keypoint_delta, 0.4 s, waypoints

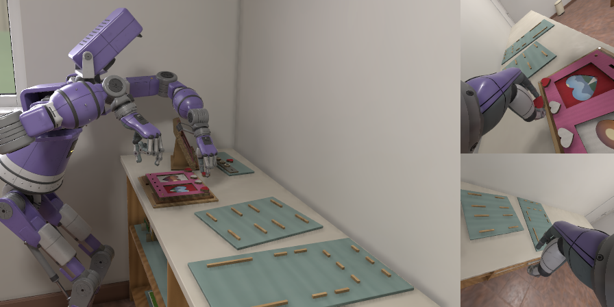R -223 409 1270, 0 100 0, 93 0 -37, 27, tips 15 18 125, 15 76 126, 6 43 74, -10 40 66. L -76 583 1684, 1 100 0, -46 0 89, 16, tips 16 -26 124, 15 -70 126, 6 -44 73, -10 -40 64. Base. Camera 661, 1 29 96, 100 -4 0

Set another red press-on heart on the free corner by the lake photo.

R500500500496500502504500498t500500500i500500500m499500500 L429500432513500498482500499t500499500i500501500m500500500r500500500
